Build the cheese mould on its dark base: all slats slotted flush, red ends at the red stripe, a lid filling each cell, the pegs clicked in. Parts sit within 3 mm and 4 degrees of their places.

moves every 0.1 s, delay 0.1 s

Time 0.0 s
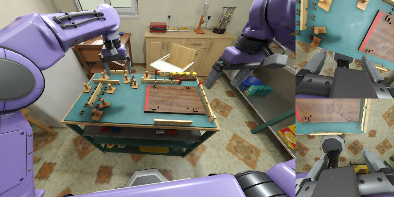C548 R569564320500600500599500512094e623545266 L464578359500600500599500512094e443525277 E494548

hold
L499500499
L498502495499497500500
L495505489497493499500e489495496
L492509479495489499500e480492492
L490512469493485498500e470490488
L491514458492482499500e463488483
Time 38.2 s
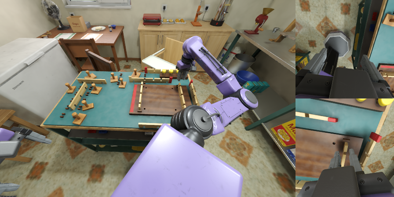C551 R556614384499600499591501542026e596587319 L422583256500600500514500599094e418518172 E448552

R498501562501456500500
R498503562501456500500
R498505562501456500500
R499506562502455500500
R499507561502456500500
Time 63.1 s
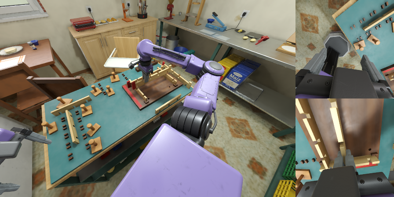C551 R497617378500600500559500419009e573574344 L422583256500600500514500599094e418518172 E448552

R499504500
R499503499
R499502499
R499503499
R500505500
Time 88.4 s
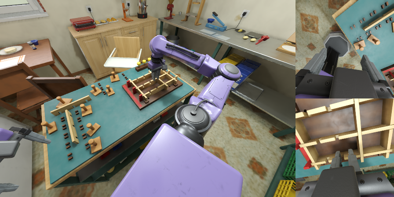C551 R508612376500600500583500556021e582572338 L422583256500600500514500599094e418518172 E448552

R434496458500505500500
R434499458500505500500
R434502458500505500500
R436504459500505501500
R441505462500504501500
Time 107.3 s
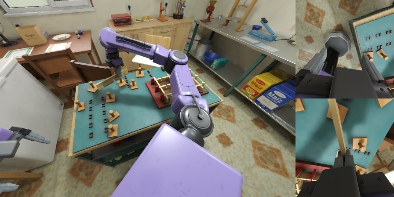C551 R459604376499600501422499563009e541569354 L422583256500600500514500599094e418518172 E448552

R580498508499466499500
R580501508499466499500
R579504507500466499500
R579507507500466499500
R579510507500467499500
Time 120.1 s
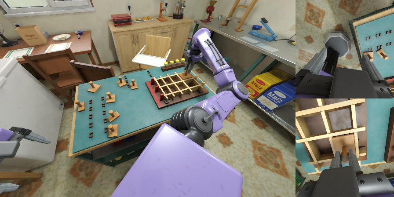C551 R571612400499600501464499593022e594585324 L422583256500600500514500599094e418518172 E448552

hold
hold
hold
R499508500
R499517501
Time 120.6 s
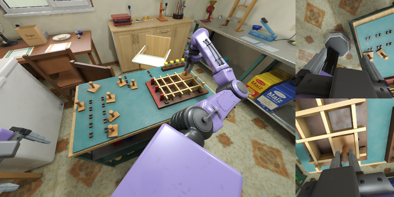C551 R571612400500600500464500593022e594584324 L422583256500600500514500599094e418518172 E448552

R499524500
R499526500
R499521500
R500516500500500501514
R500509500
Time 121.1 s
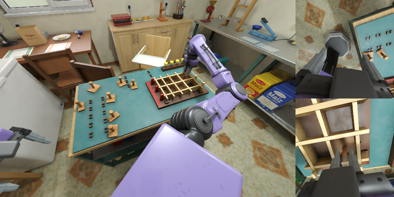C551 R571620400500600500464500593022e594587322 L422583256500600500514500599094e418518172 E448552

hold
hold
hold
hold
R498483500
R493468500500500500506
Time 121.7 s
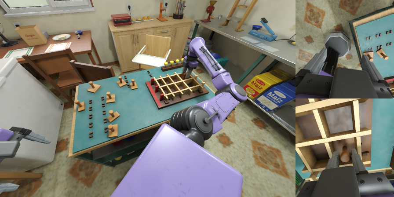C551 R571622400500600500464500593036e594588322 L422583256500600500514500599094e418518172 E448552

R478461499500499500500
R461465498500497499500
R443475498500496499500
R433483498500496500500
R427490498500496500500
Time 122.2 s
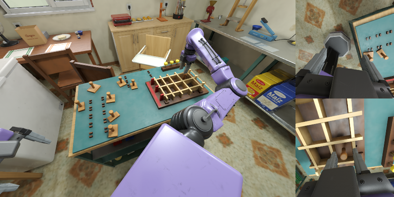C551 R559610400500600500461500592042e591581328 L422583256500600500514500599094e418518173 E448552

R425494497500495500500
R424497497500495500500
R423499496500495501500
R423501497500495501500
R423502497500495501500
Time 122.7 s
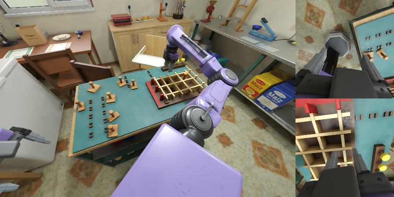C551 R533608399501600500456500590042e584577336 L422583256500600500514500599094e418518172 E448552

R424503497500495500500
R424504497500495500500
R424504497500496500500
R423505497500496501500
R423506497500496501500
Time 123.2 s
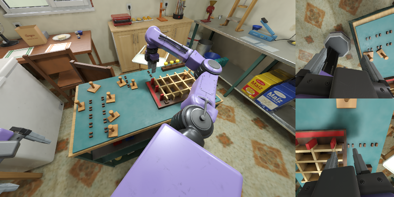C551 R504609397501600500451500587042e568573347 L422583256500600500514500599094e418518172 E448552

R424506497500495501500
R424506497501495501500
R424507498501495501500
R424507498501495500500e434498507
R426508498501495500500
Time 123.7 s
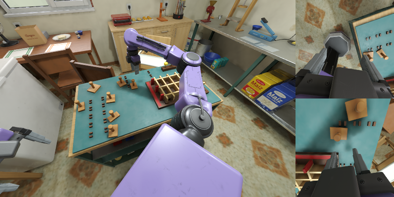C551 R472612396500600500445500583042e541568354 L422583256500600500514500599094e418518172 E448552

R432508497500496500500
R442507498500496501500
R460504499
hold
hold
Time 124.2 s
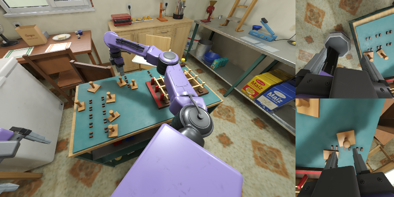C551 R449615394501600499441501580042e521568353 L422583256500600500514500599094e419518172 E448552

hold
hold
hold
R499509500
R499518500
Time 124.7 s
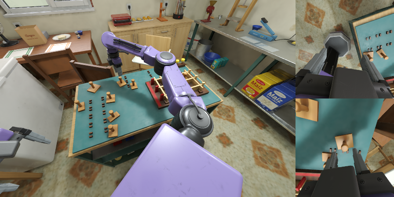C551 R448615394500600500440500580042e520568353 L422583256500600500514500599094e418518172 E448552

R500530500
R500535501
R500531500
R500522500
hold
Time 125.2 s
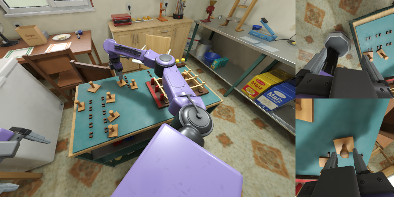C551 R447624395500600500440500580042e520571353 L422583256500600500514500599094e418518172 E448552

hold
hold
R501501500500500500460
R500501500500500500460
R500501500500500500472
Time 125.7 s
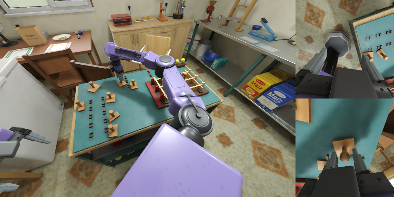C551 R447627395500600500440500580028e521572353 L422583256500600500514500599094e418518172 E448552

hold
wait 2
R501483500e500496500
R504464500e502489500
R513446500500501500500e512483500
R525439499500502500500
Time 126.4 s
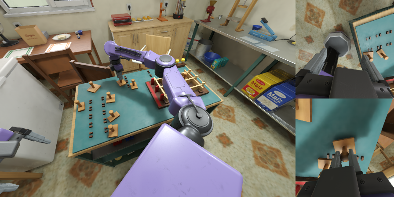C551 R448622394500600500440500580022e522570353 L422583256500600500514500599094e419518172 E448552

R541445498500503500500
R554454498500504500500
R565467498500505499500
R571476498500505499500
R574485497499505499500
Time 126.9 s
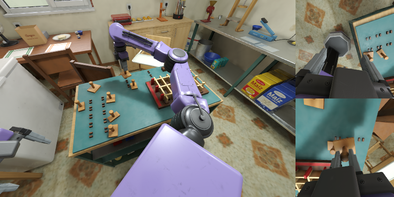C551 R462604394499600501444499583022e535565354 L422583256500600500514500599094e419518172 E448552

R575490496499505499500
R576496496499505499500
R576500497499506500500
R576503497499506500500
R576505497499506500500
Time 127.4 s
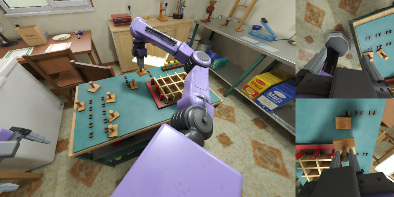C551 R494600394499600501450499587022e564569349 L422583256500600500514500599094e418518172 E448552

R576507497500505499500
R576509497500505499500
R576511497500505499500
R576512497499506499500e539522468
R575513497499506499500e536520466
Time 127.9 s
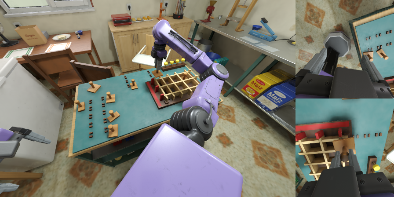C551 R520602393499600501456499590022e578577340 L422583256500600500514500599094e418518172 E448552

R574514497499505499500e533517465
R567513497500505500500e527515469
R557512497500504500500
R539509498
hold
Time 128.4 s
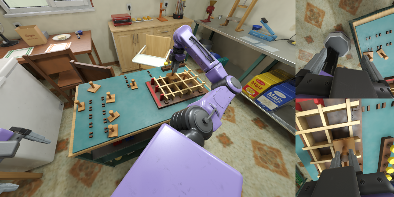C551 R548608393499600500463499593022e592584327 L421583256500600500514500599094e418518172 E448552

hold
R502500500
hold
hold
R500502500501501503500
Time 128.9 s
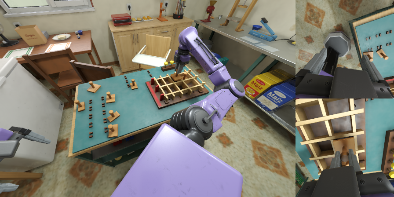C551 R552608393500600500463500593022e592585326 L422583256500600500514500599094e419518172 E448552

R500504500502501507500
R501506500503501507500
R501506500
R503504499501500502500
R503502498500500500500
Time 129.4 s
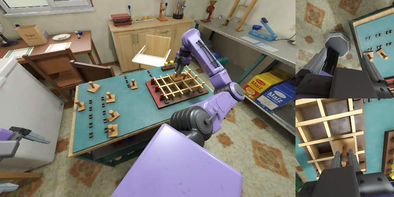C551 R552610393493600503464495593022e593588324 L421583256500600500514500599094e418518172 E448552

R502503498498500496500
R499504500497500493500
R498504501497500493500
hold
hold
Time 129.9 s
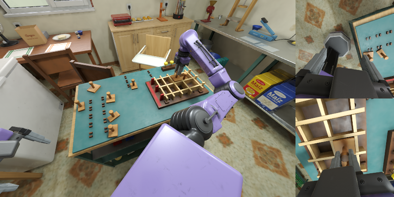C551 R552611393500600500464500593022e593586325 L422583256500600500514500599094e419518172 E448552

hold
hold
R499508500
R499517500
R499525500
R499526500
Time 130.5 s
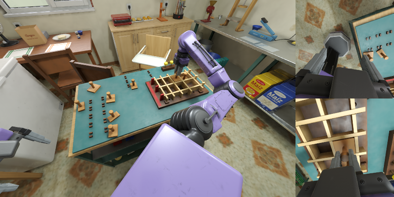C551 R552614393500600500464500593022e593588325 L422583256500600500514500599094e419518172 E448552

R500522500
R499516500501500500514
hold
hold
hold
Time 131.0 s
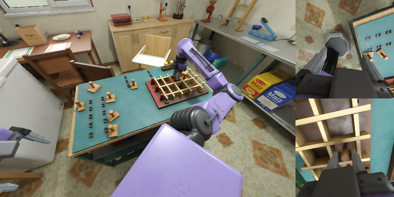C551 R552621393500600500464500593036e593590323 L422583256500600500514500599094e418518172 E448552

hold
hold
R498483500
R494467499500500500506
R478459498
R459463497
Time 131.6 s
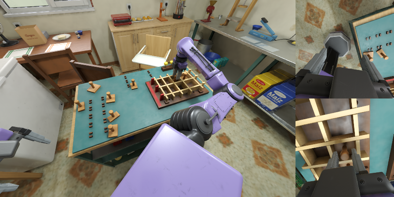C551 R551618393500600500464500593042e593589324 L422583256500600500514500599094e418518172 E448552

R441474496500501500500
R429485496
R424494496
R422499495
R421502495500501500500
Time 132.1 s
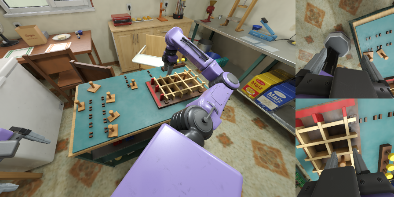C551 R531608391500600501465500594042e586580334 L422583256500600500514500599094e419518172 E448552

R421505495
R421507495500502501500
R421510495
R421511496
R423512495500501501500
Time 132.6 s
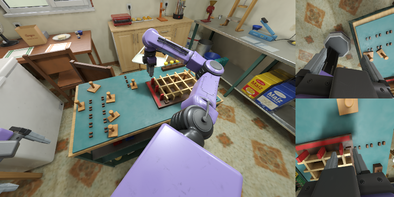C551 R498610389501600500467500594042e566572348 L422583256500600500514500599094e419518172 E448552

R429511496
R439510496
R459507498
R478504499
hold
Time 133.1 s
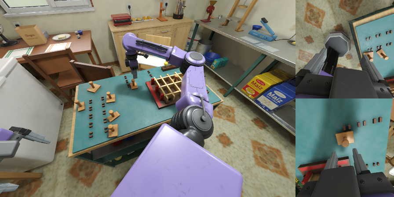C551 R474614387500600500467501594042e550568353 L422583256500600500514500599094e419518172 E448552

hold
R499500500500501500500
hold
hold
hold
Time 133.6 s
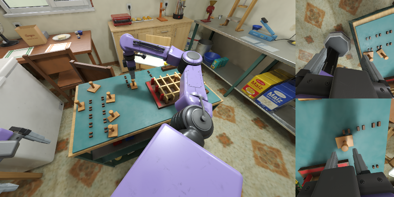C551 R473614387500600500468500595042e549567353 L422583256500600500514500599094e419518172 E448552

R500509501
R500518501
R500530501
R500535500
R500531500
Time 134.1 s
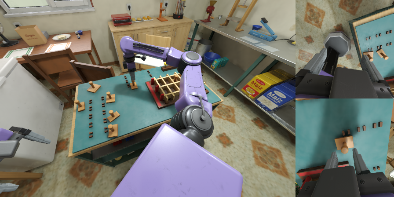C551 R473620387500600500468500595042e549569353 L422583256500600500514500599094e419518172 E448552

R501522500
hold
hold
hold
R500501500500500500460
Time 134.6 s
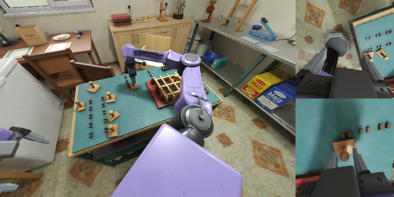C551 R473627387500600500468500595042e549570353 L422583256500600500514500599094e418518172 E448552

R500501500500500500460
R500501500500500500466
hold
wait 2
R500484499
R501466499
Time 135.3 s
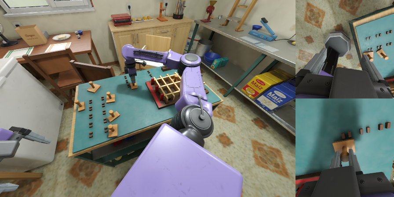C551 R473627388500600500468500595022e549571353 L422583256500600500514500599094e418518172 E448552

R508450497e506491498
R518443494
R533448490500499500500
R547457487
R558469485500499500500
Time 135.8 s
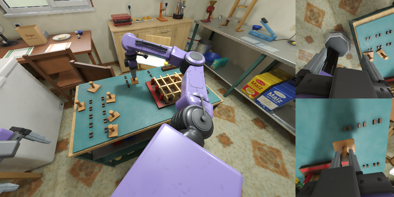C551 R479610386500600500468500595022e556568351 L422583256500600500514500599094e419518173 E448552

R564478483500499500500
R566486481
R567492480
R568497480499499499500
R569500480
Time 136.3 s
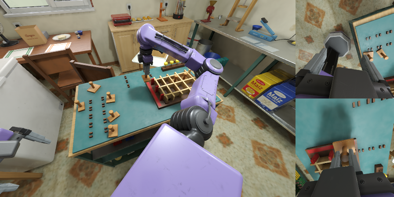C551 R503602379499600501467499594022e576575342 L422583256500600500514500599094e418518172 E448552

R569504481499498499500
R569507481e543520456
R567510481e542512451
R566512481e541505446
R559514483500499499500e535501448
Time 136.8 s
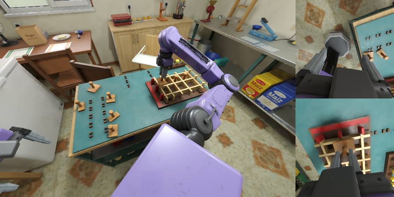C551 R529604373499600500465500594022e593584326 L422583256500600500514500599094e418518172 E448552

R549515485e527504455
R533512490e516503470
Re508502484
hold
hold
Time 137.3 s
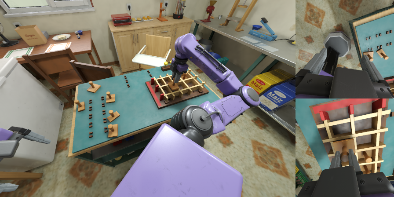C551 R544608369500600500464500593022e600584314 L421582256500600500514500599094e418518172 E448552

hold
hold
R501502500501500504500
R501504500502500508500
R501506500502500508500
R501506500
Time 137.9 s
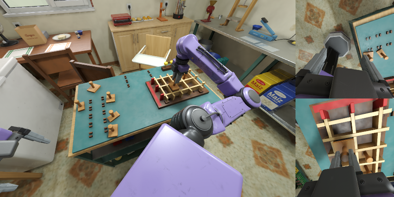C551 R544609368496600501464497593022e601588312 L422582256500600500514500599094e419518172 E448552

R503504499
R504503499
R501503499499500496500
R498504500498500492500
R497504500498500492500
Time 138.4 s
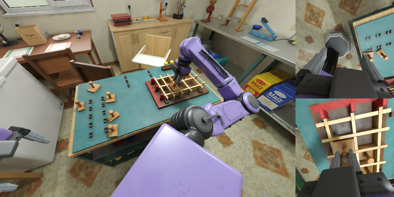C551 R545610368494600502464496593022e601588311 L422582256500600500514500599094e419518172 E448552

hold
R499501500
hold
hold
hold
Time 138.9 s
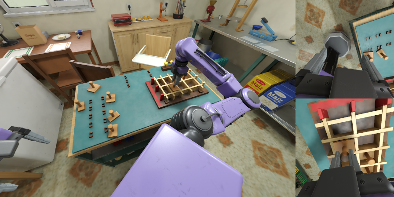C551 R545611368500600500464500593022e600586313 L422582256500600500514500599094e419518172 E448552

R499508500
R499517500
R499524500
R500526500
R500522500
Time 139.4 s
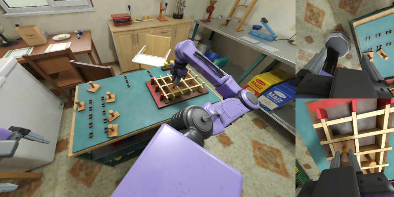C551 R544615368500600500464500593022e600588312 L422582256500600500514500599094e419518172 E448552

R500516500500500500514
R500509500
hold
hold
R500501500
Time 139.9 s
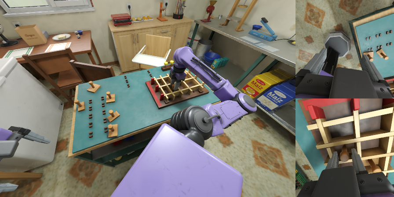C551 R544621368500600500464500593036e600592311 L422582256500600500514500599094e419518172 E448552

hold
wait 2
R498484499
R495469497500502500506
R482461491500506500500
R467465483500511500500
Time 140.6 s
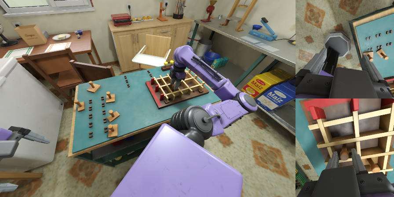C551 R544617368500600500465500594042e600587312 L422582256500600500514500599094e419518172 E448552

R452474476500516500500
R442483471500519500500e486476529
R437490469500521500500e480480535
R435495468500522500500
R434499467499523501500
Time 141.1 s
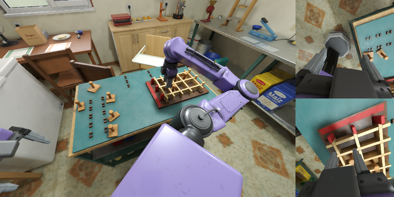C551 R527608360500600501484499599042e597579320 L422583256500600500514500599094e419518172 E448552

R434501467499523501500
R433502467500523501500
R433503467500523501500
R433504467500523501500
R434505467500523501500
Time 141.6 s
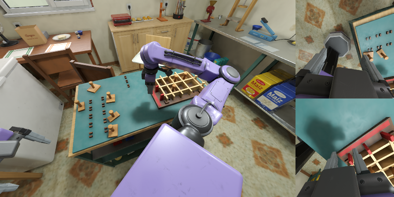C551 R500609346501600500517499599042e578574341 L422583256500600500514500599094e418518172 E448552

R434506467500523501500
R434506467500523501500
R433507467500523501500
R433507467500523501500e425497521
R434508468500523501500e424497514
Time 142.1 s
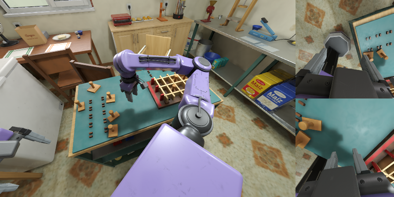C551 R477611334501600500543500590042e557573351 L422583256500600500514500599094e419518172 E448552

R435509468500522501500e426497508
R441508471500520501500e432496502
R449507475500517501500e445495499
R466505484500512501500e462496497
R481503492e480499498
